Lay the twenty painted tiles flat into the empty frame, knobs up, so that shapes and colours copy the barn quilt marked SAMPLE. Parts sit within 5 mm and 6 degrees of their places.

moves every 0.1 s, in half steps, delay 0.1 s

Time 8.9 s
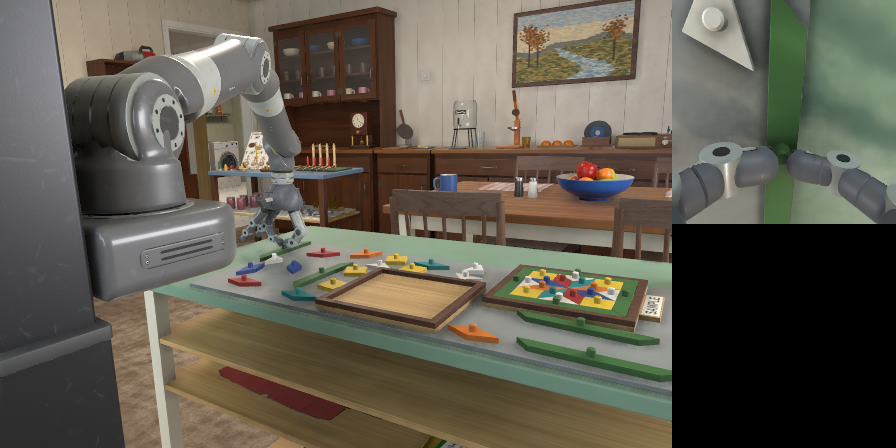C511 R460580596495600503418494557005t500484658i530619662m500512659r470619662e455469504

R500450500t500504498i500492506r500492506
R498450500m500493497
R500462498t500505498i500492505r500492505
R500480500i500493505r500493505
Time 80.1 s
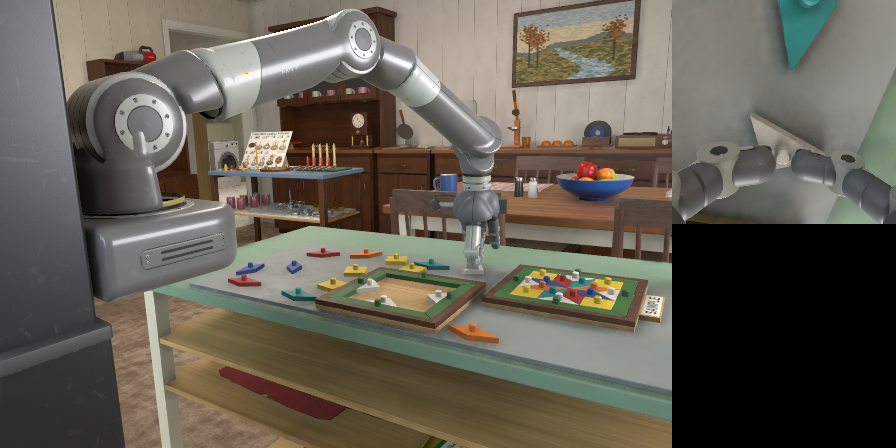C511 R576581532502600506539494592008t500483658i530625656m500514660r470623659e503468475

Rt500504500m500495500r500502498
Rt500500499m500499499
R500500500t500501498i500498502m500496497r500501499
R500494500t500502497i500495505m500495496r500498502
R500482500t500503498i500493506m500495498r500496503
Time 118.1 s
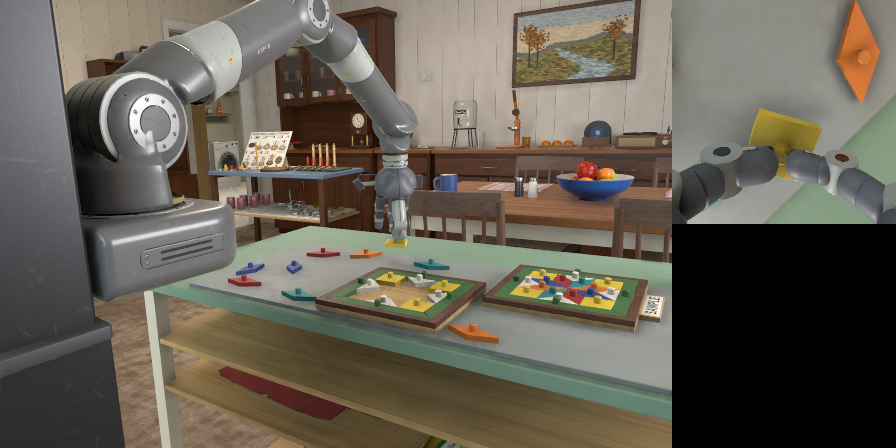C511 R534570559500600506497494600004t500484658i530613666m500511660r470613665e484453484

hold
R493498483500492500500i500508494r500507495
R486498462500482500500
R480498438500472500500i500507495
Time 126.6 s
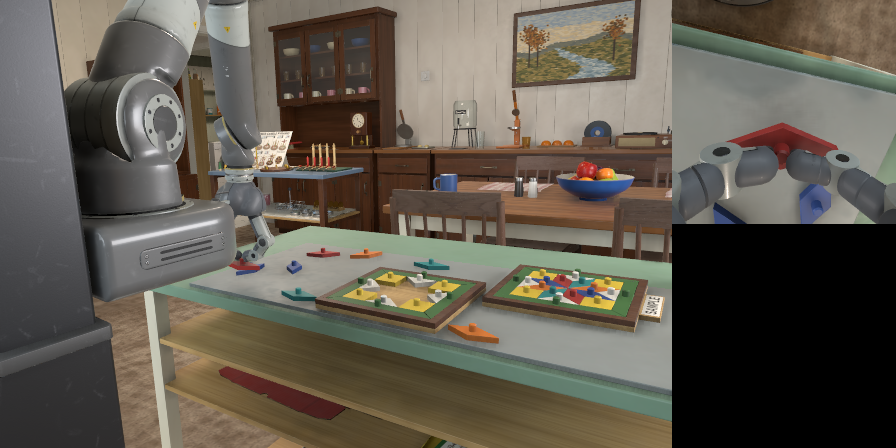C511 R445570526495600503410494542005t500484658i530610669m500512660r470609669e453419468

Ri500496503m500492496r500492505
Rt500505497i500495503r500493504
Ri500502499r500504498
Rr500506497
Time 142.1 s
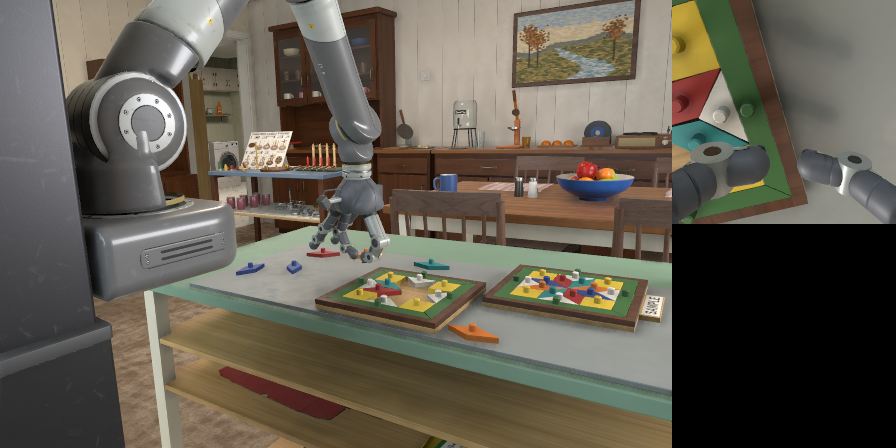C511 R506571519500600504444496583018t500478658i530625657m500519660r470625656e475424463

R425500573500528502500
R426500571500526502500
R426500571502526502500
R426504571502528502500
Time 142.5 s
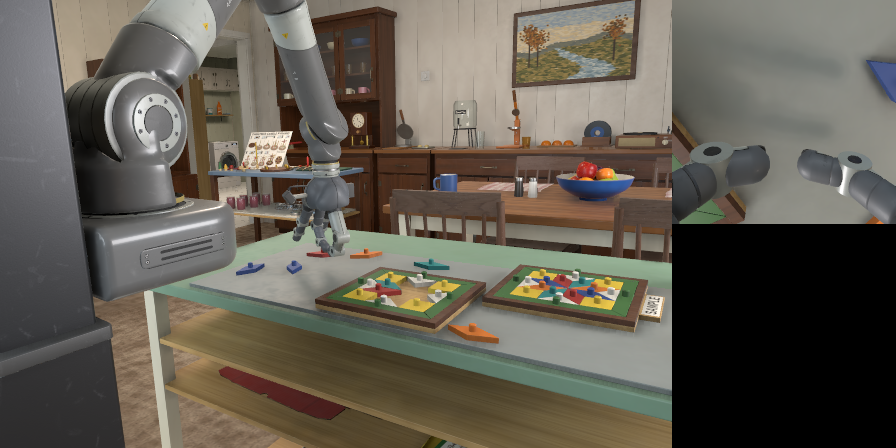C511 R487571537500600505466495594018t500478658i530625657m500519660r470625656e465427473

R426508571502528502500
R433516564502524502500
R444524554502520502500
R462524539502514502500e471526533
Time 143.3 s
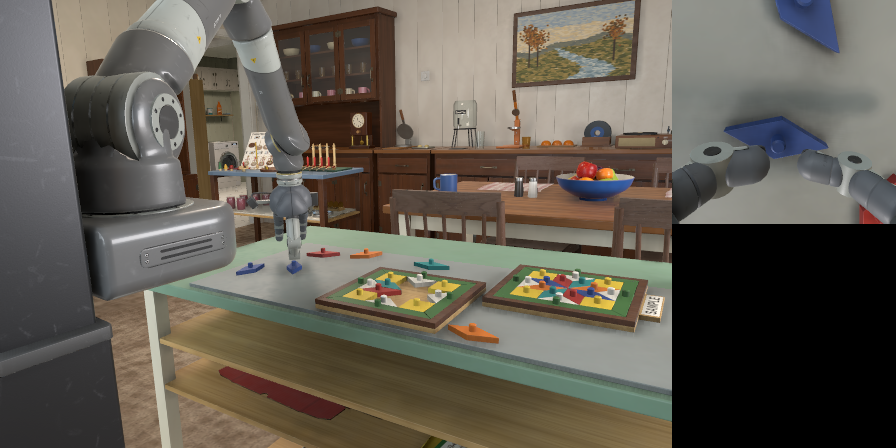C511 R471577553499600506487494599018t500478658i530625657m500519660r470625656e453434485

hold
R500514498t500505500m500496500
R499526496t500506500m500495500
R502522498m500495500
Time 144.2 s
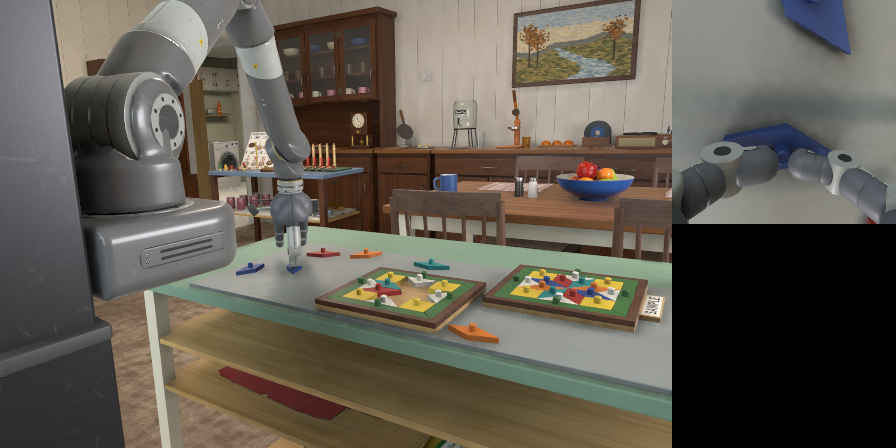C511 R471581553499600506487493599006t500484659i530625657m500513661r470625656e454437487

R500494500i500494505r500494505
R500482500t500503498i500493506m500495497r500493506
R500466500i500494505m500495498r500492506
R500454500t500504498i500492506r500492506
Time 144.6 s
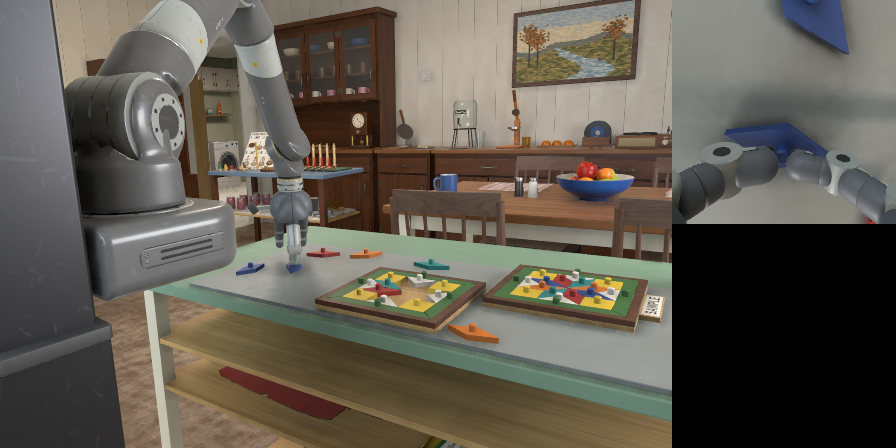C511 R471579552499600506487494599005t500484658i530619662m500512659r470619662e453434485

R500456500i500493505m500494498r500492506
R500466500t500505498i500492505m500493497r500492505
R500482500i500492505r500492505
R500494500i500492505r500492505
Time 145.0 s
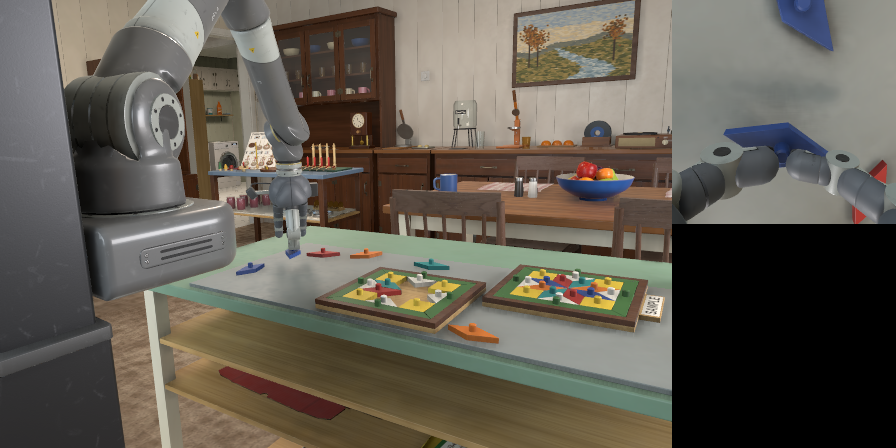C511 R471570552499600507487493599004t500484658i530610668m500512660r470609669e452430482

Rt500505497i500492505m500492496r500492505
Ri500492504r500492504
Ri500505497r500505497
Ri500506497r500506497
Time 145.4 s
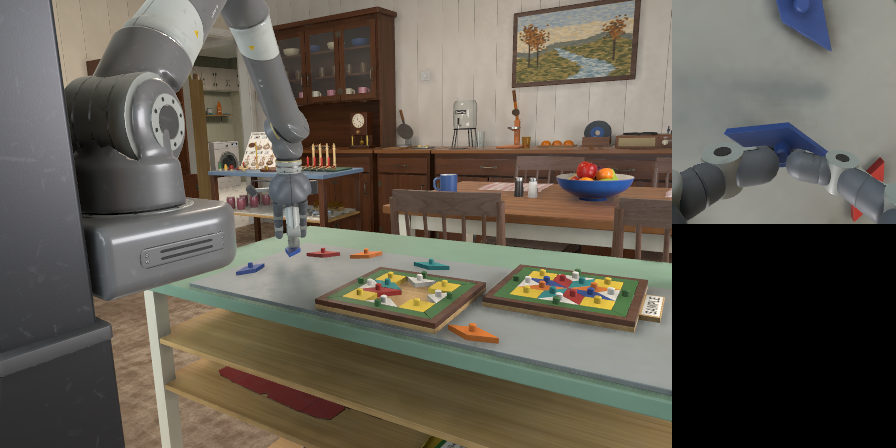C511 R471570552499600506487494599004t500484658i530601674m500512660r470599674e452430482

Ri500506497r500506497
Ri500505497r500505497
Ri500505496r500505497
Ri500505496r500505496
Ri500505496r500505496
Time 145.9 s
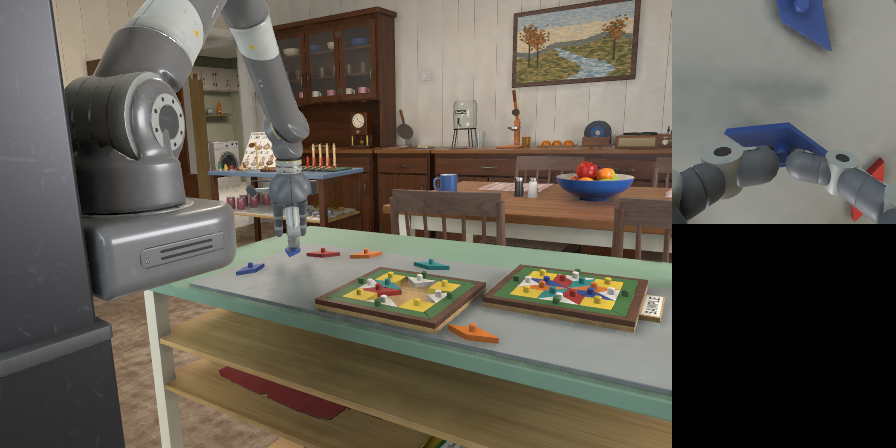C511 R471570552499600506487494599004t500484658i530611668m500512660r470610669e452430482

Ri500505496r500505496
hold
hold
R510498486500506500500i500509493r500510492
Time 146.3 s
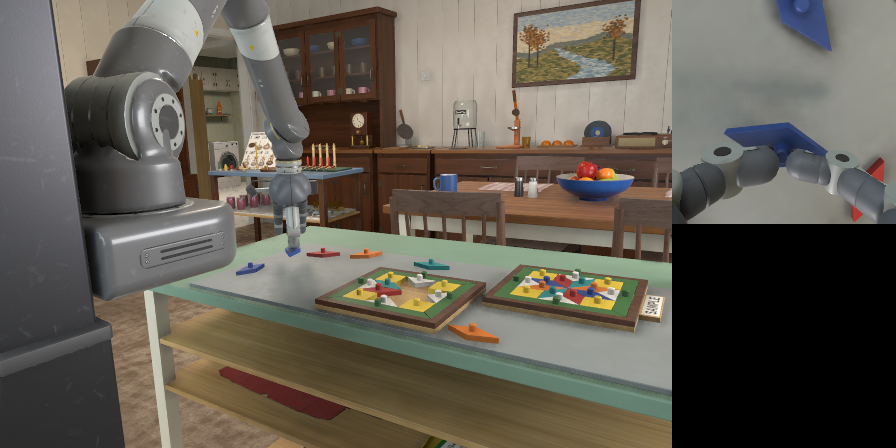C511 R471570552499600506487494599004t500484658i530616664m500512660r470615665e452430482

R523498468500512500500
R536500449498520500500i500508494r500509493
R549500437498526498500i500504496r500505496
R555500426498528498500
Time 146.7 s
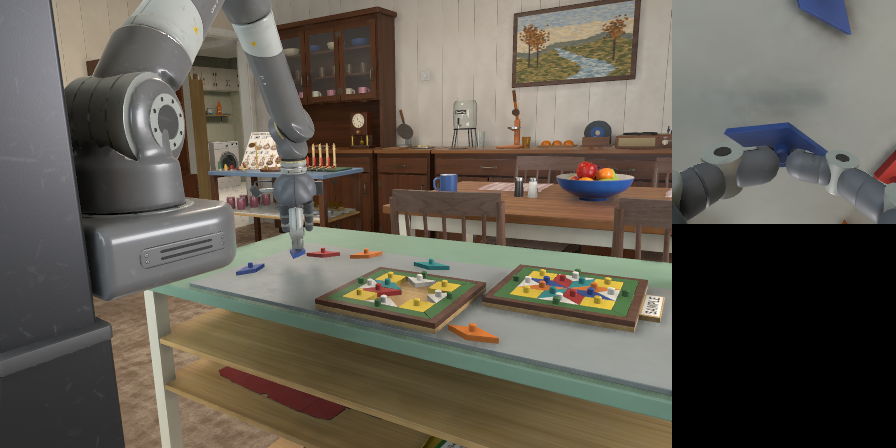C511 R477570544500600506498494600004t500484658i530625656m500512660r470625657e454427477

R558498420498530500500i500503497
R561500417498532500500
R562500419498532500500
R560500419496532499500
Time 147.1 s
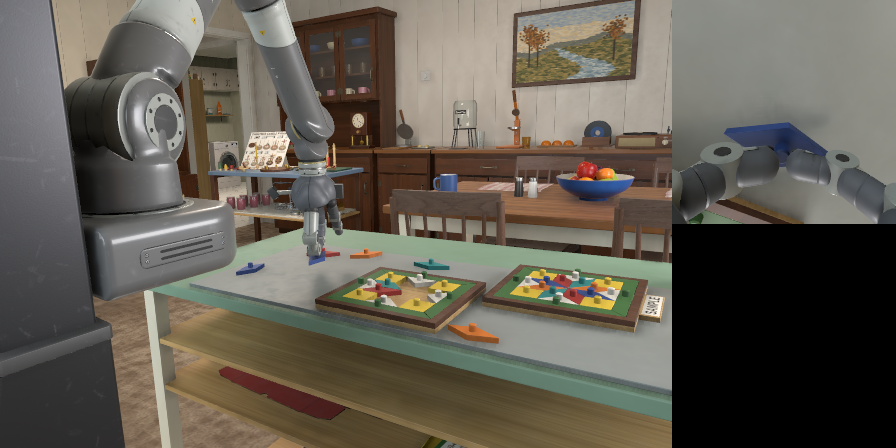C511 R490570526502600505522495597004t500484658i530625657m500512660r470627655e459422470

R559500417496532499500
R559500417496532501500
R562500419498532500500
R562500419498530500500
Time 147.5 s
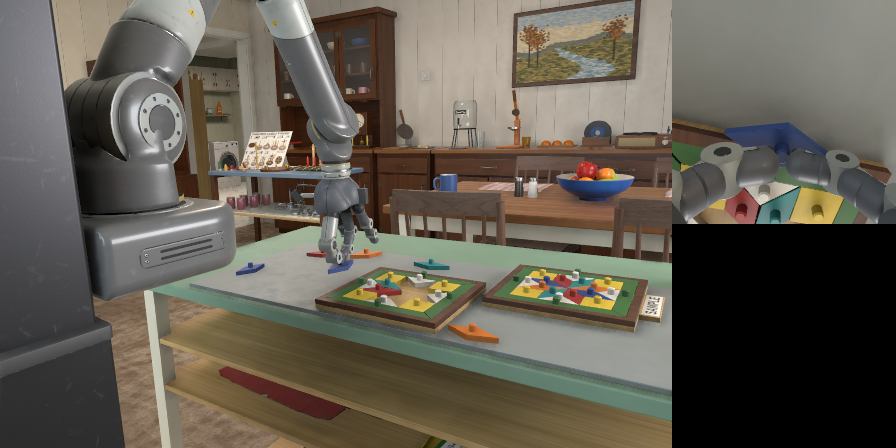C511 R503570508502600502545497589004t500484658i530626656m500512660r470627655e464420464

R560500419496530501500
R553502427496528501500
R547504438498524500500
R533506456498518500500
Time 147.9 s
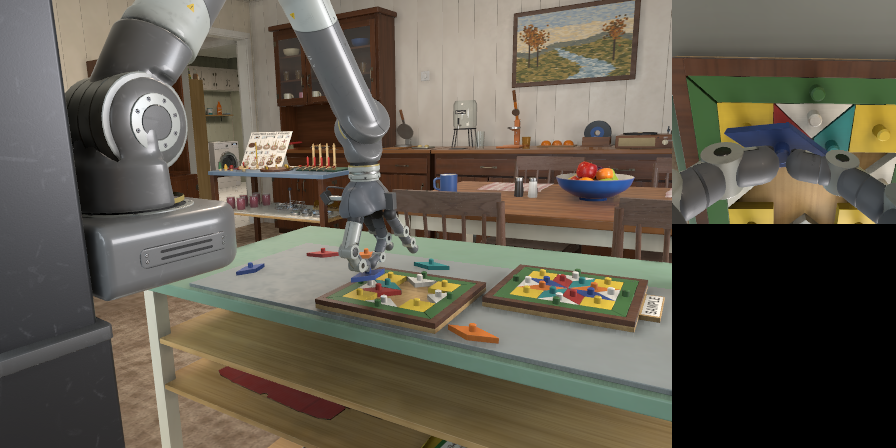C511 R516570491502600500564499577004t500484658i530626656m500512660r470627655e470419459

R522510472498512498500
R510520486
R501524496
R500516500500500500500
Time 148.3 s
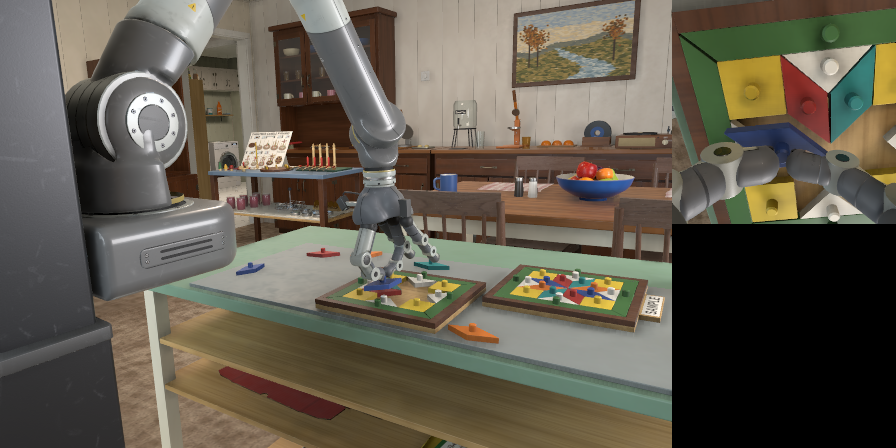C511 R520574485502600499570499572004t500484658i530626656m500512660r470627655e473421460

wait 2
R500500500
hold
R502502500
R502504500
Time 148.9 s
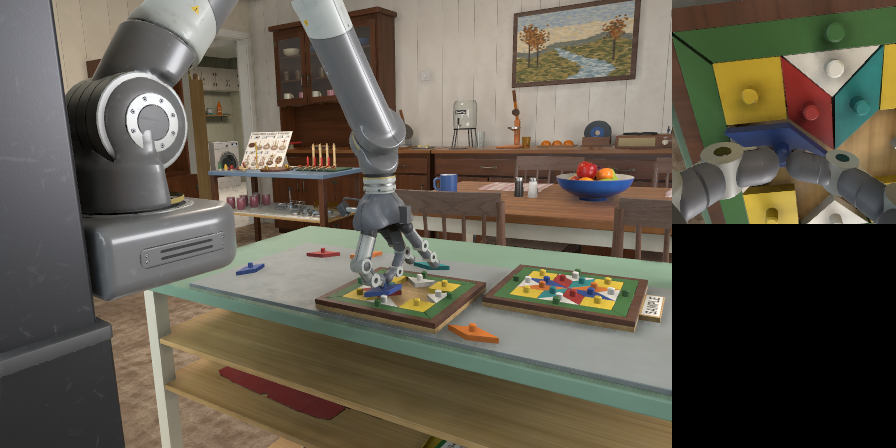C511 R520575485502600499570499572004t500484658i530626656m500512660r470627655e473422460

R502508500502500500500
R500510500
R498510498
R496510499
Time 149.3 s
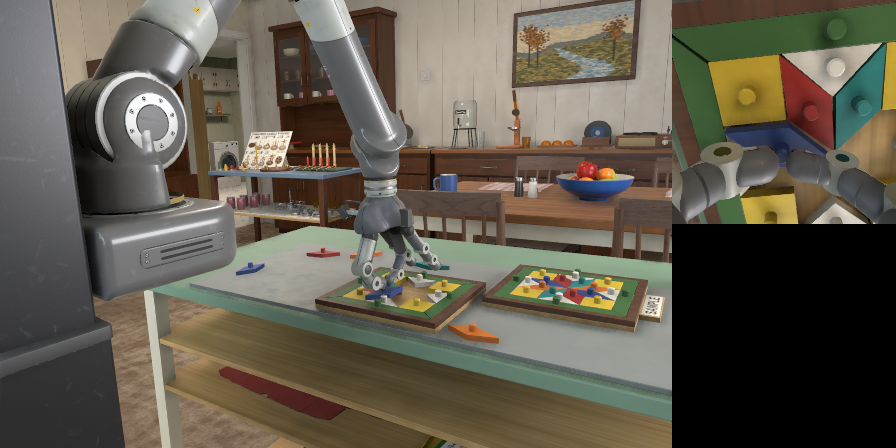C511 R520577485502600500570499572004t500484658i530626656m500512660r470627655e475423461

R498508498
R498506498
R498504500
Re497504505
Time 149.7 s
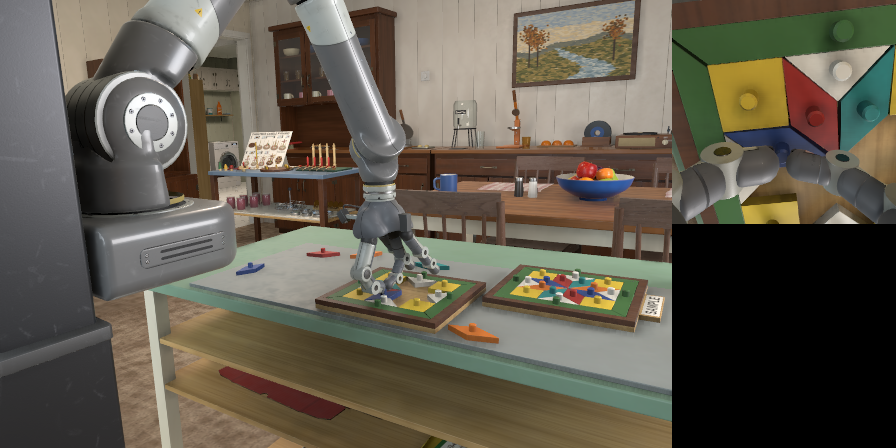C511 R520579485503600500570498572004t500484658i530626656m500512660r470627655e475423461

hold
hold
Rt500504498m500494497r500501499
Rt500501499i500501499m500498499r500500499
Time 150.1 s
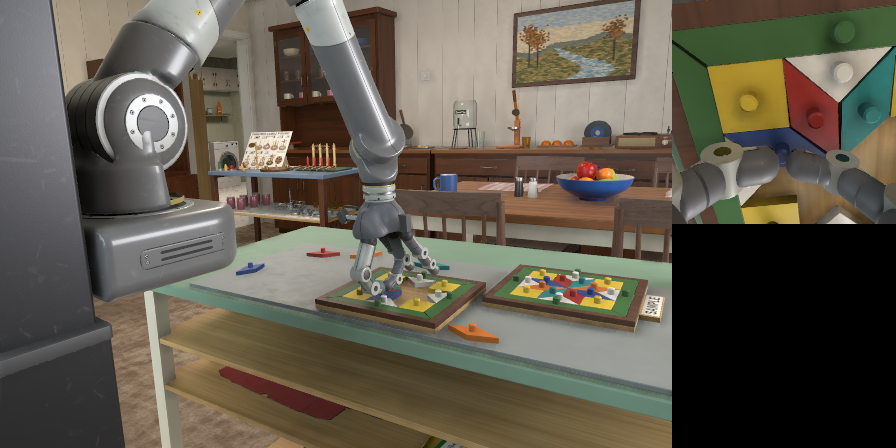C511 R520579485502600500570498572004t500484658i530626656m500512660r470627655e475424462

Rt500499500i500501500m500501500r500499500
Rt500498500m500502500
Rt500496500m500504500r500503498
Rt500495500m500505500
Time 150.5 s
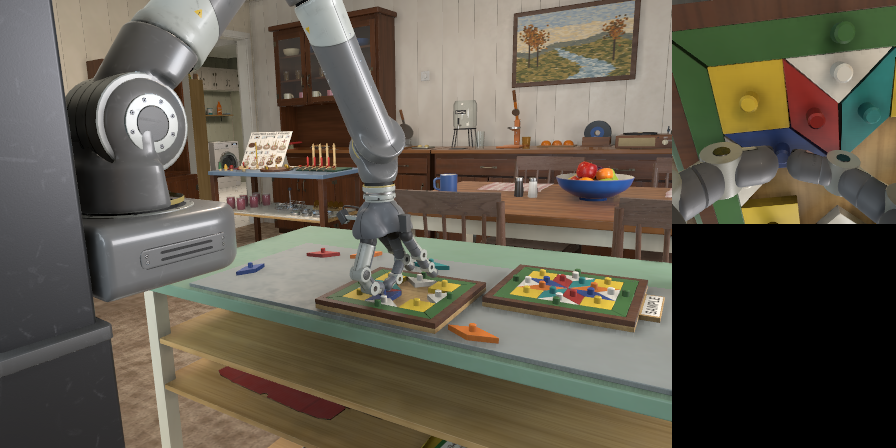C511 R519579485502600500570498572007t500483658i530626655m500513660r470622660e475424462

R500500500500498500500t500495500i500499501m500506500r500504496
Rt500497500r500501499
hold
Ri500499501
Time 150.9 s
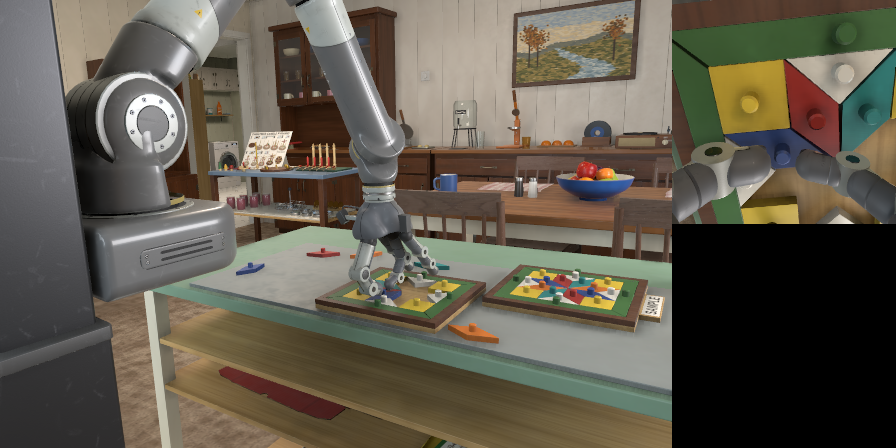C511 R519579485502600500569498572018t500478658i530625657m500519660r470625656e475424462

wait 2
R500496500
R500482500
R500468502
R501464516500504500500
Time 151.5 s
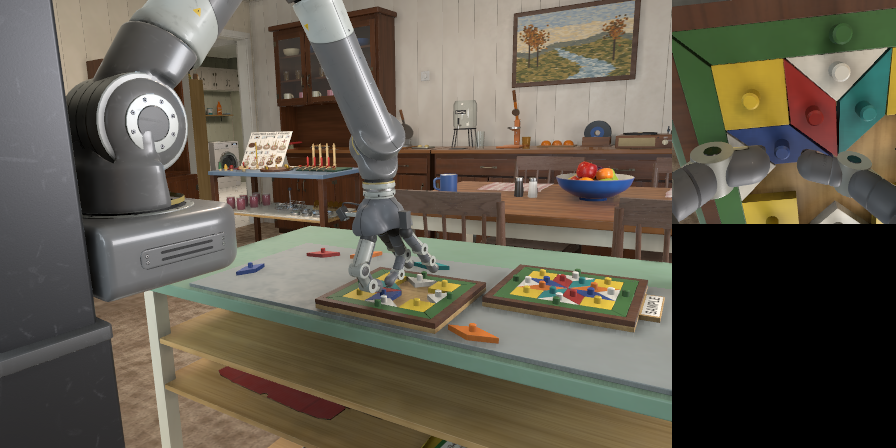C511 R519575485503600500569498572018t500478658i530625657m500519660r470625656e473421460

R499470533500506500500
R497484557500510500500
R498496577500512500500
R498500589500514500500
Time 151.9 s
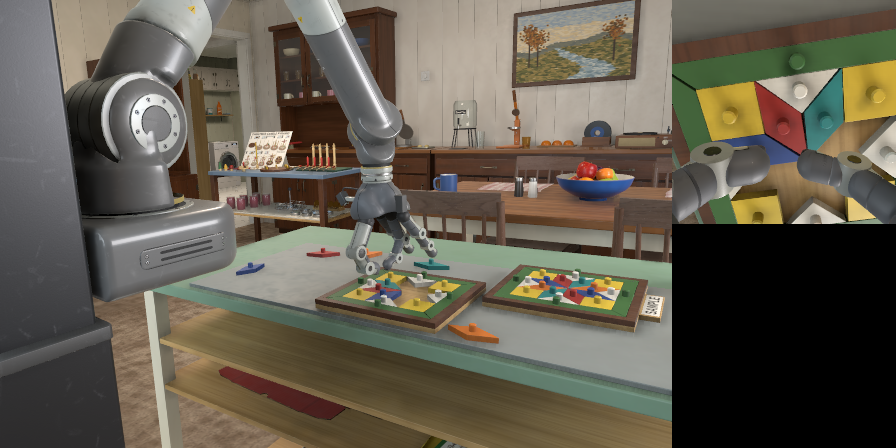C511 R519571497502600500574498567018t500478658i530625657m500519660r470625656e468422465

R497500594502516500500
R495500596502516500500
R495500596502516498500
R496500598504516497500
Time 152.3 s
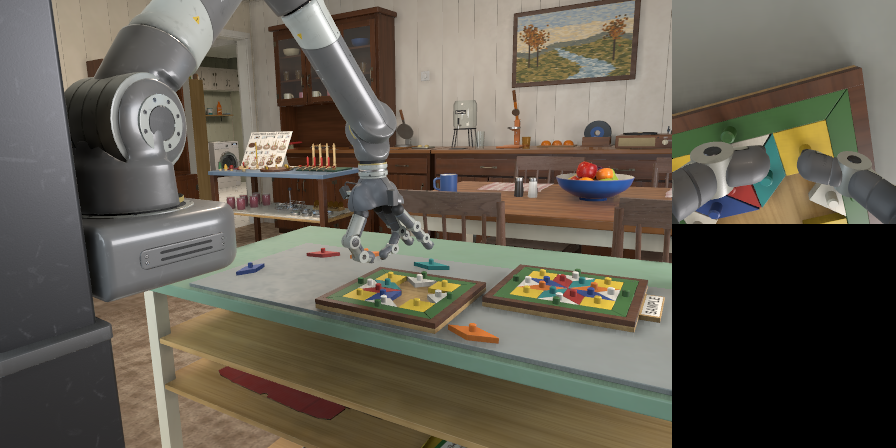C511 R519571518503600500582498557018t500478658i530625657m500519660r470625656e465429475

R496500598504514497500
R497500596502514500500
R495500596502516500500
R496500598504516497500
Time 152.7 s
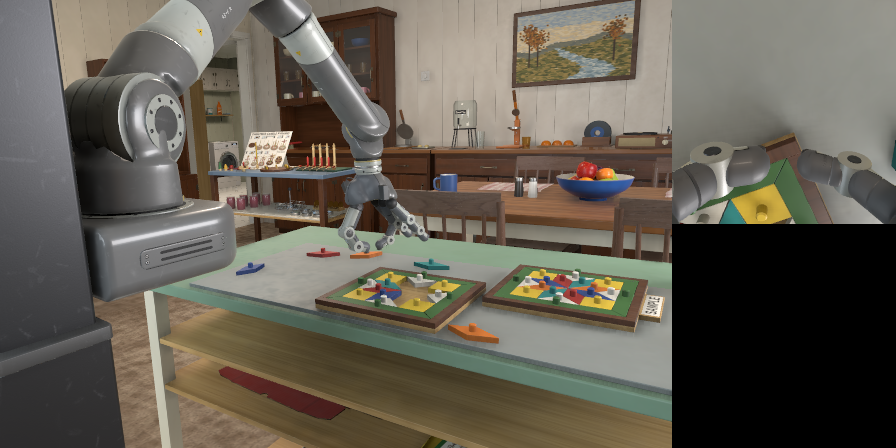C511 R518571540503600501588497546018t500478658i530625657m500519660r470625656e462439486

R495500596504516497500
R497502596502516498500
R497508594502514498500
R496518586504514499500
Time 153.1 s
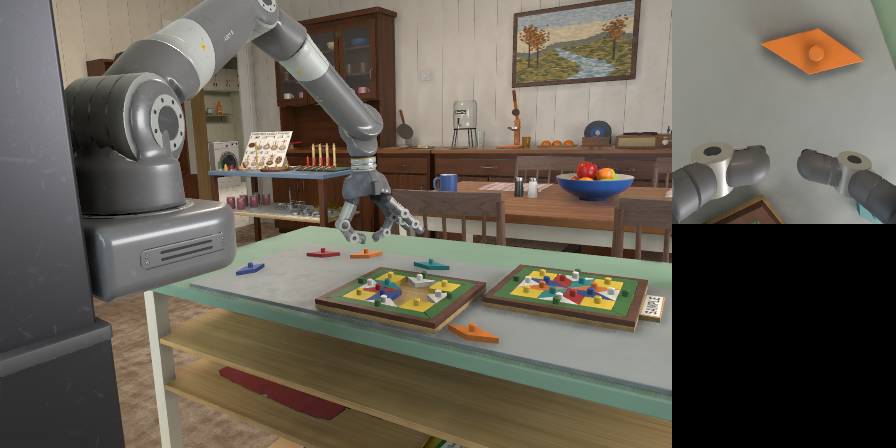C511 R517572562505600501593495535018t500478658i530625657m500519660r470625656e460452495

R498524573504512499500
R500524553502508498500
R500522535502504498500
R499512518504502499500
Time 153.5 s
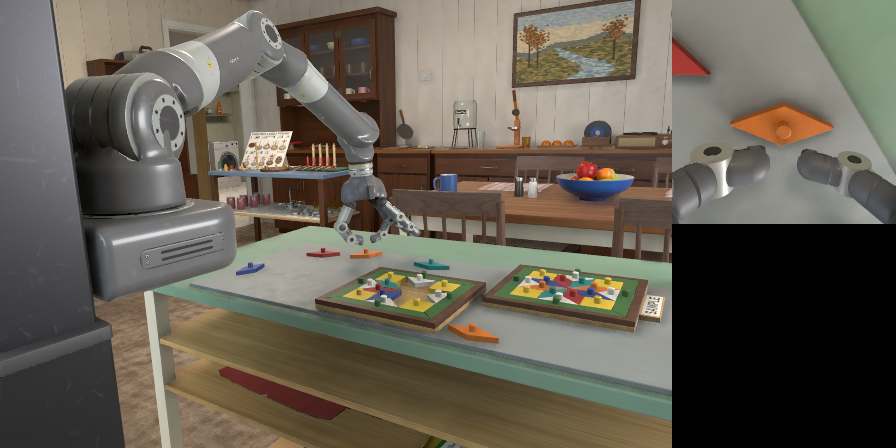C511 R517577574506600501596494529018t500478658i530625657m500519660r470625656e461465501

hold
hold
hold
R500512500t500505500m500496500
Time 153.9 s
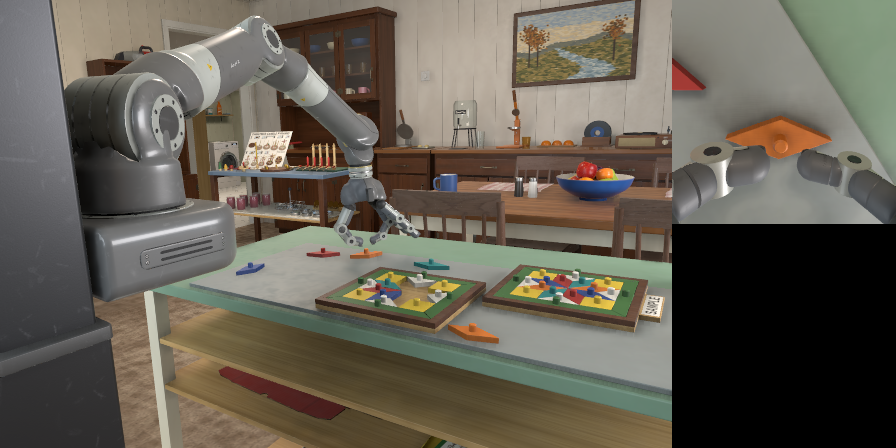C511 R517577575506600502596494528018t500478658i530625657m500519660r470625656e461465501

R500524500t500506500m500495500
R500522500m500495500
R500510498t500504500m500495500
R500502498t500503500m500495500
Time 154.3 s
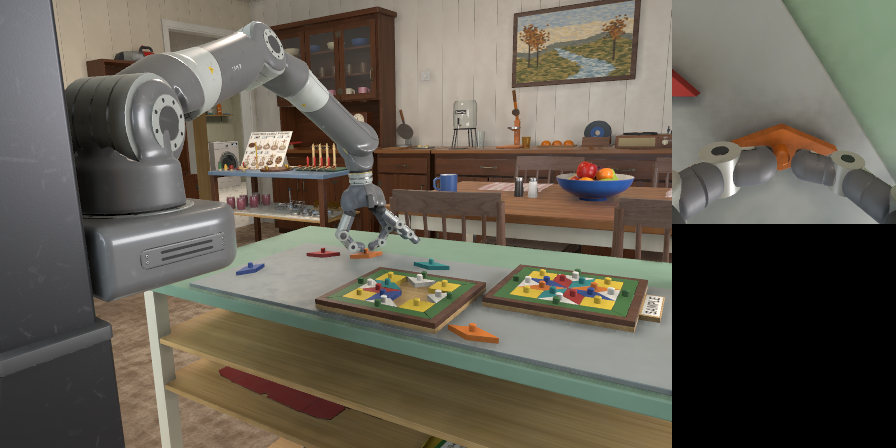C511 R517581575506600502596494528007t500484658i530625657m500514660r470625656e462467502

Rt500503500m500495500
Rt500500499i500499501m500498499r500499501
R500500500t500501498i500497503m500495497r500494505
R500494500i500494505r500493506
R500482500t500503498i500493506m500495497r500493506
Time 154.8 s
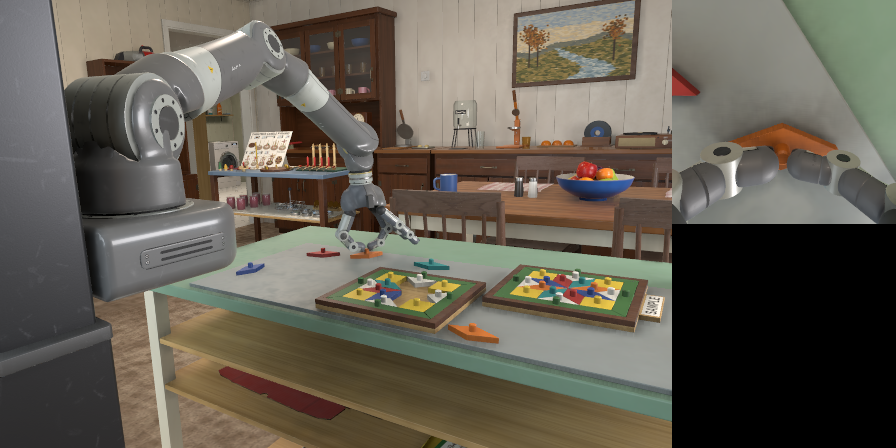C511 R517581575506600502596494528005t500484658i530622659m500512660r470621660e462467502

R500466500t500504498i500494505m500495497r500492506
R500454500t500505498i500492506m500494497r500492506
R500456500i500493505m500493497r500492506
R500466500t500505497i500493505r500492505
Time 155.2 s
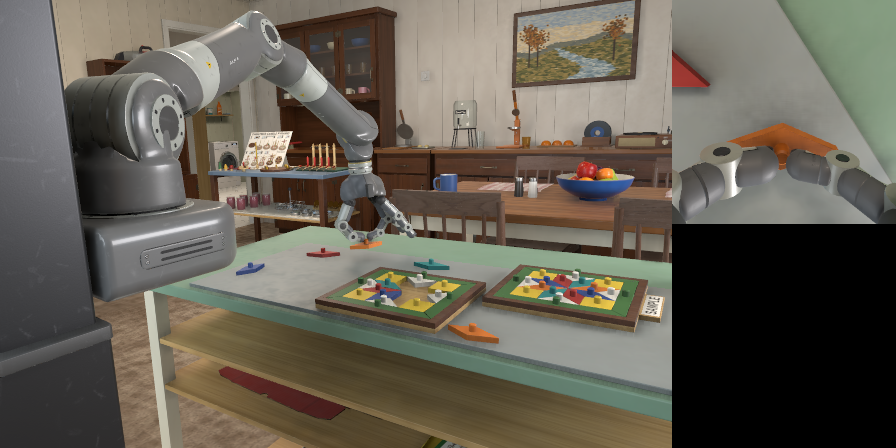C511 R517572575506600503596494528005t500484658i530613666m500512660r470612667e461462500

R500482500498500500500i500492505m500492496r500492505
Rt500505497i500492505r500493504
Ri500493504r500492504
Ri500494503r500493504
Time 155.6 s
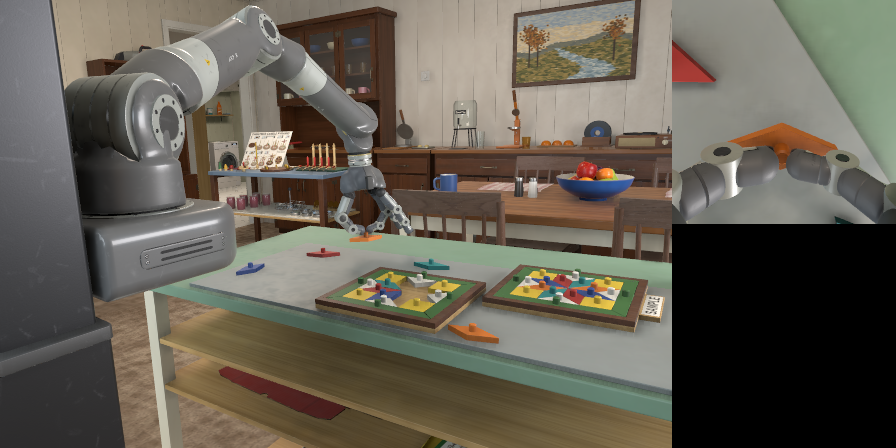C511 R517570575506600502596494528005t500484658i530605672m500512660r470603672e461461500

Ri500504498r500505497
Rr500506497
hold
Ri500505497r500505497
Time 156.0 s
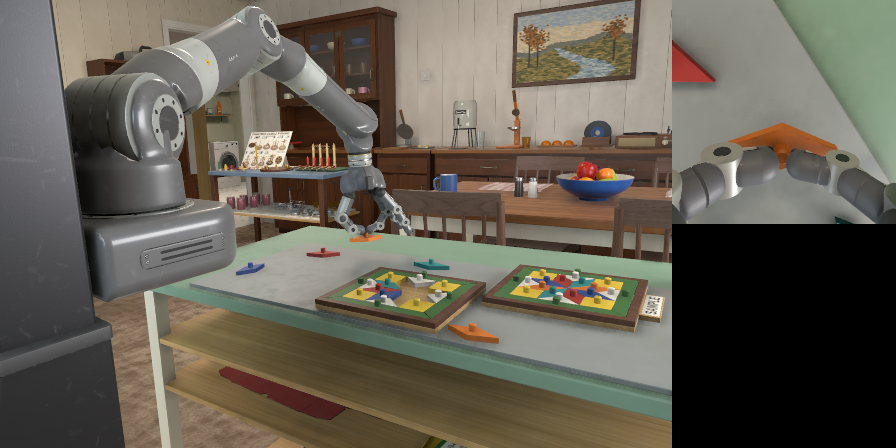C511 R517570575506600502596494528005t500484658i530610669m500512660r470608670e461461500

Rr500505497
Rr500505497
Ri500502499r500505496
Ri500502499r500505496
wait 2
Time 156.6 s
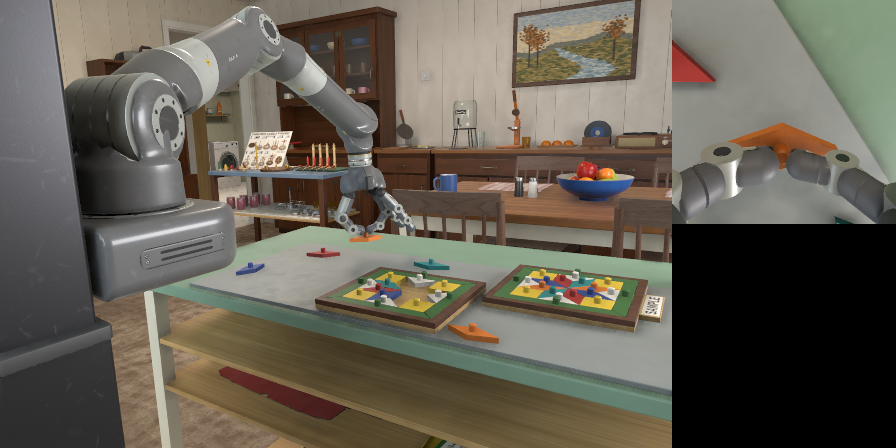C511 R517570575506600502596494528005t500484658i530613667m500512660r470614665e461461500

R503500483500494500500i500506495r500510492
R507500466500486500500i500507495r500510492e494470487
R511498445500478500500i500507494r500509493
R515498431500472500500i500507494r500505496
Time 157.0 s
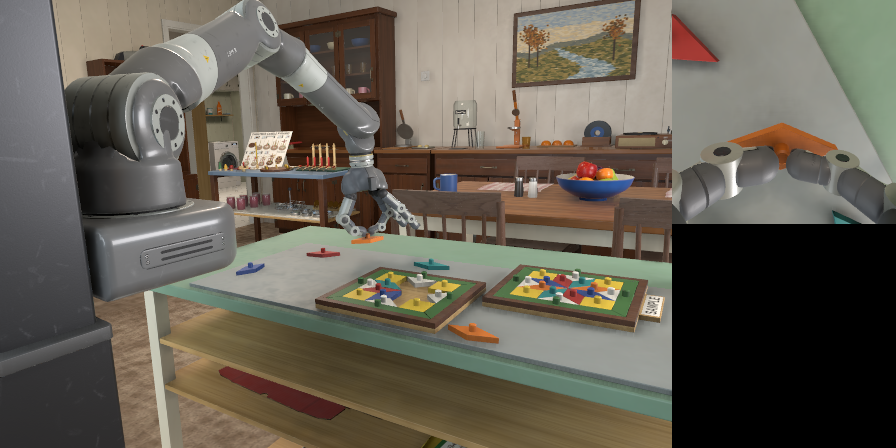C511 R518570568506600502592494538005t500484658i530619662m500512660r470624657e460455497

R519498418500466502500
R520498412498464502500i500505496
R520500412498464500500
R518500412498462500500
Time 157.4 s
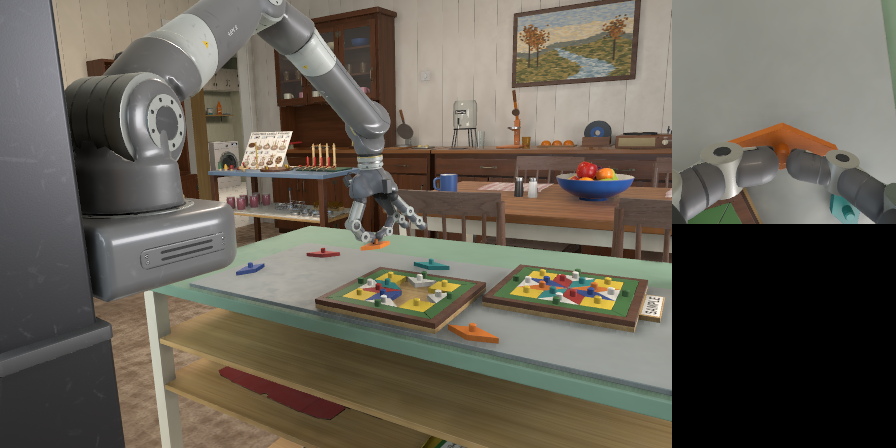C511 R522570549505600504579494561005t500484658i530623659m500512660r470626655e465443488

R520500412498462500500
R522500411498464500500
R520500410498464502500
R520498410498462502500
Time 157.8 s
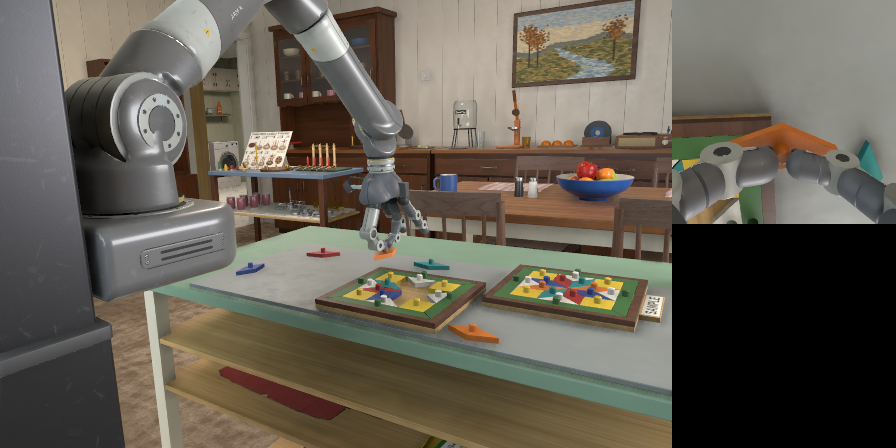C511 R526570529503600505557494582005t500484658i530623658m500512660r470626655e472433476

R520498412498464500500
R518500414498464500500
R518502422498468500500
R515504433498472502500
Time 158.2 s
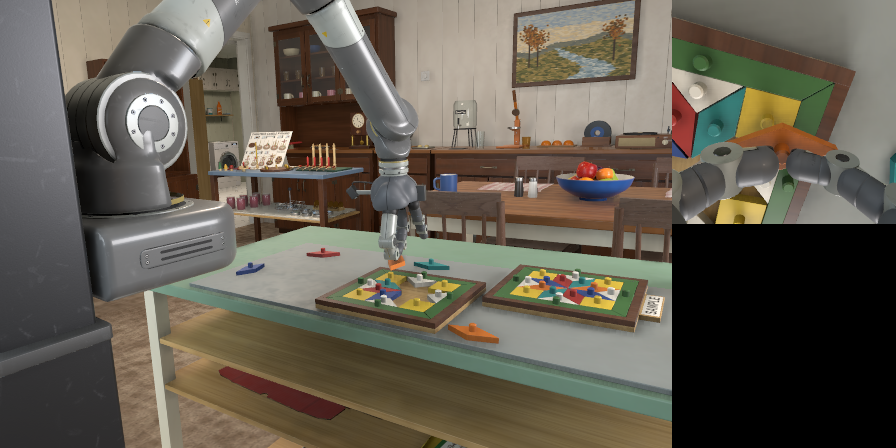C511 R530570511502600505532495594004t500484658i530623658m500512660r470626655e478427465

R510508450498480502500
R507512468498488500500
R504520487
R501526496
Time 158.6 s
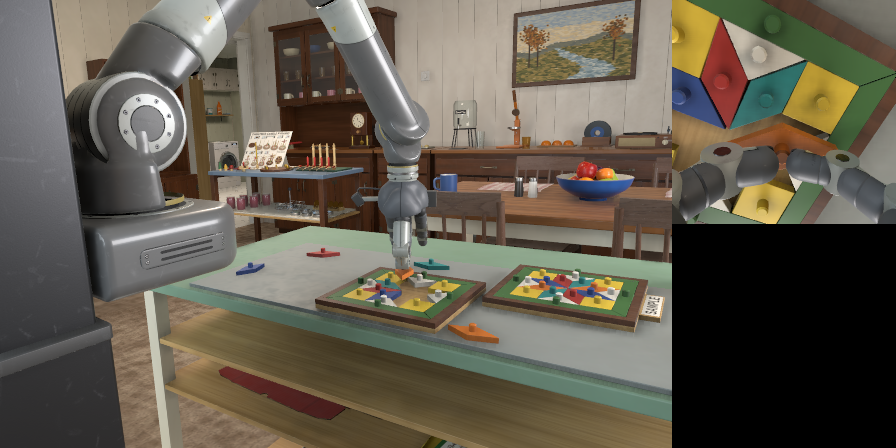C511 R532573503501600504522496598004t500484658i530623658m500512660r470626655e482427461

R502518500
R500504500500500500500
R500498500
hold
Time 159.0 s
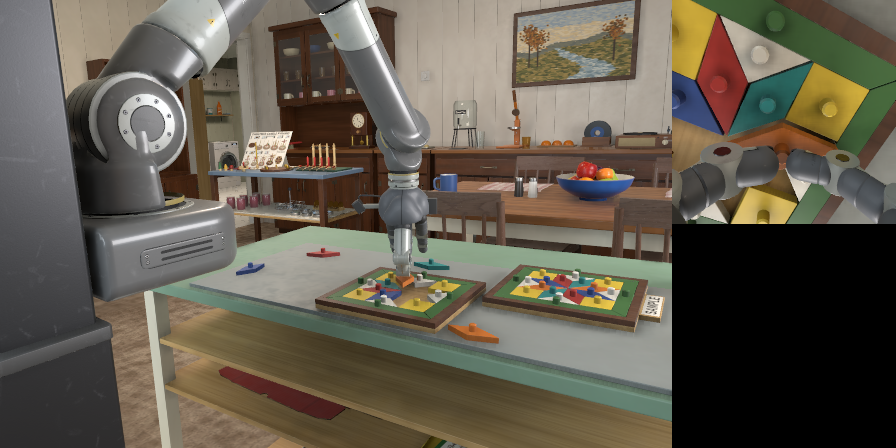C511 R532575503501600504522496598004t500484658i530623658m500512660r470626655e483429462

hold
R500502500
R500504502
R500506502
R500510500
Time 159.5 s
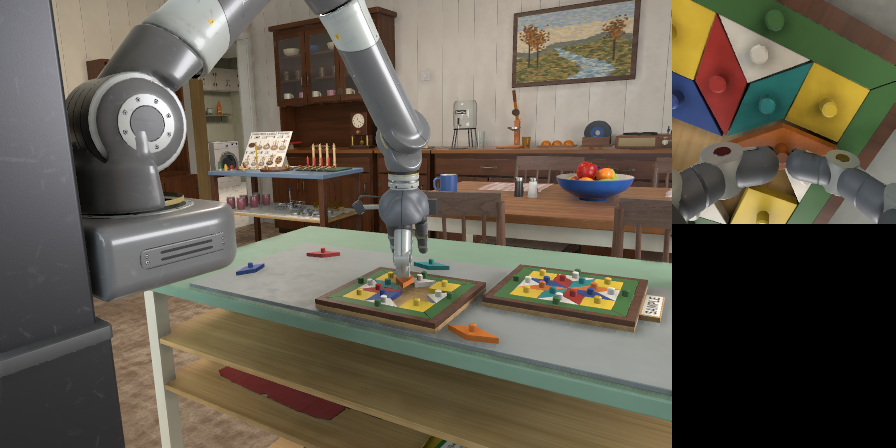C511 R532576503501600504522496598004t500484658i530623658m500512660r470626655e483429462

R500512500
R500510502
R501508504
R501506504
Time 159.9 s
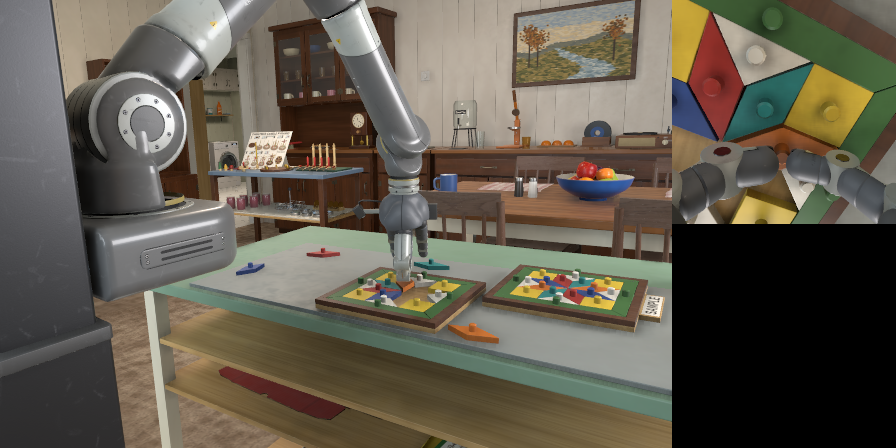C511 R532578503501600504522496597004t500484658i530623658m500512660r470626655e484431463

hold
hold
Rt500504498i500502498m500494497r500501499
R500500500t500501499i500501499m500498499r500500499
Rt500499500i500500501m500501500r500499500
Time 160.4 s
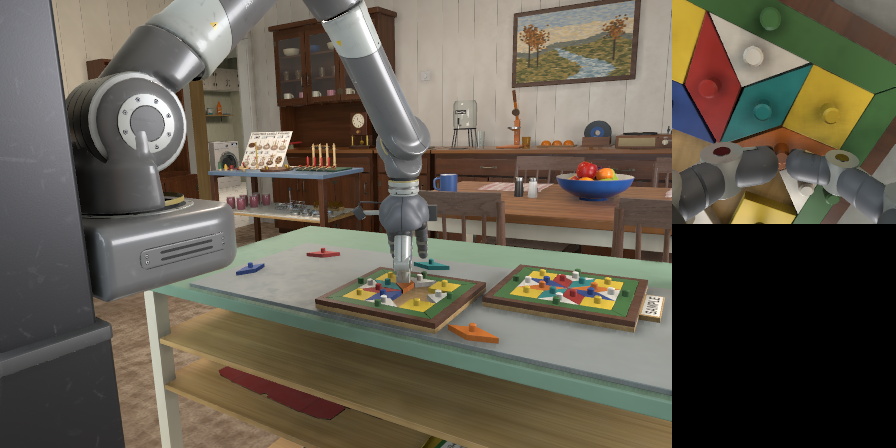C511 R532579503501600504522496598004t500484658i530624658m500511660r470627655e484431463

Rt500498500i500499501m500502500
Rt500496500m500504500r500503498
Rt500494500m500508500
R500500500t500496500i500503498r500504497
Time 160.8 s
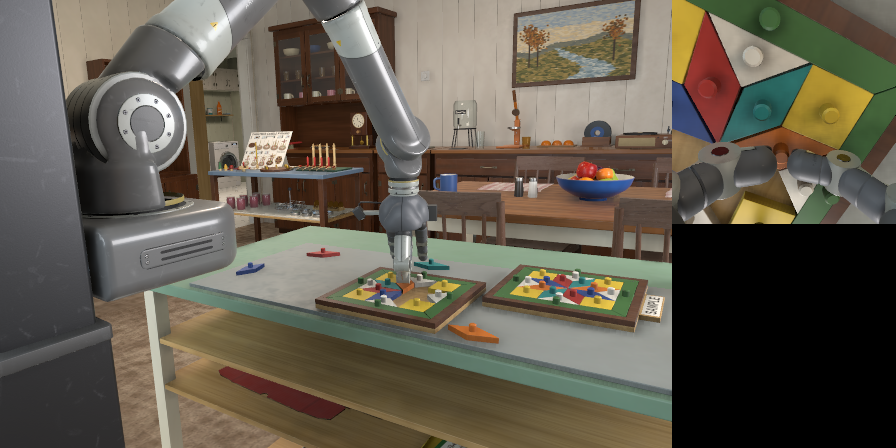C511 R532579504501600504522496598009t500481658i530622660m500514660r470623658e484431463

Rr500501499
Ri500502498
hold
hold
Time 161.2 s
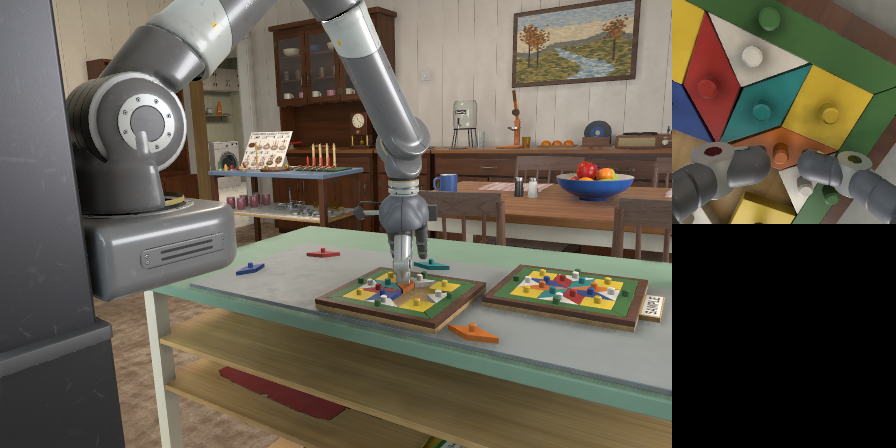C511 R532579504501600504522496598018t500478658i530624658m500520660r470623658e484431463

Rr500503497
R500496500
R500482500
R498468500
R483466507500502500500
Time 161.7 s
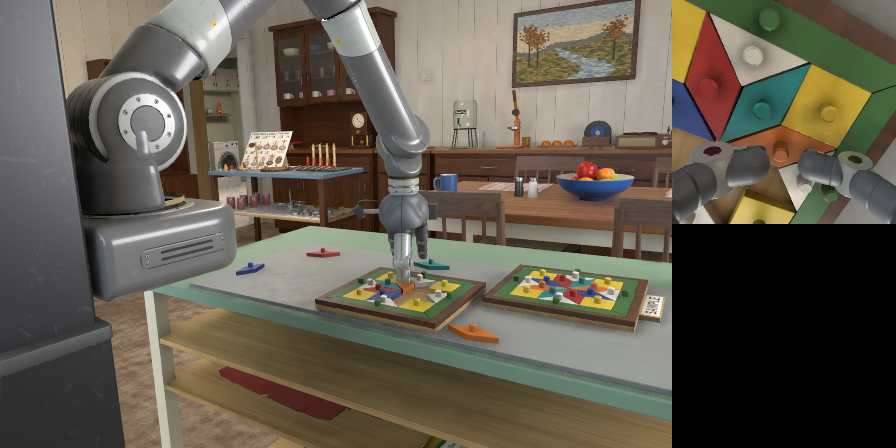C511 R532576504501600504522496598019t500478658i530624657m500520660r470623659e483429462

R464470518500504500500
R442484532500504502500
R426494542500506502500
R415500548500506500500
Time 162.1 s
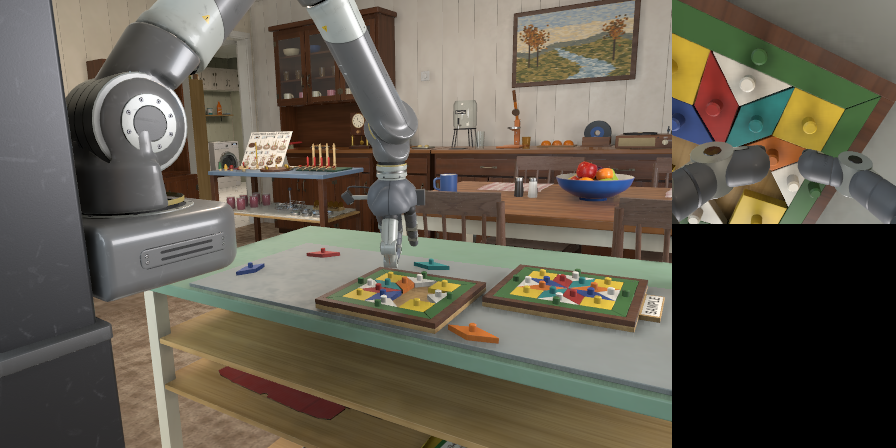C511 R523571509500600505525495597019t500478658i530624657m500520660r470623659e475425464

R407500550500506498500
R405500550500506500500e440494530
R405500550500506500500
R405500552502506500500
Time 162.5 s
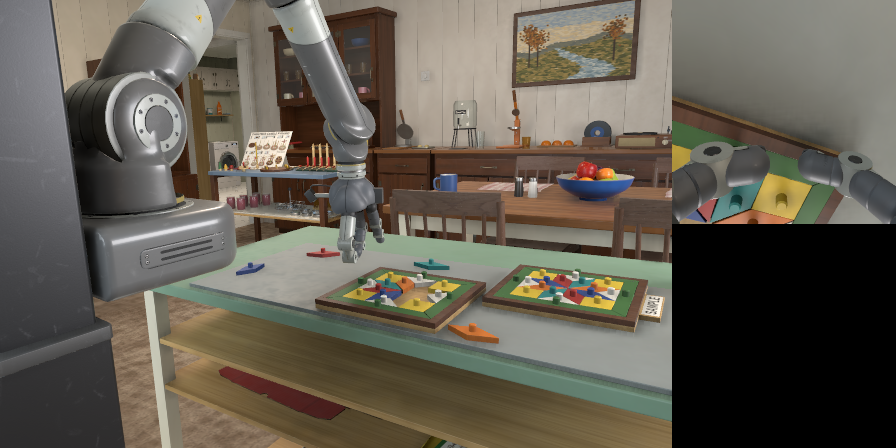C511 R502571520501600504530495595019t500478658i530624657m500520660r470623659e462424470

R405500552502506500500
R405500550500506500500
R405500552500506500500
R405500552500508502500
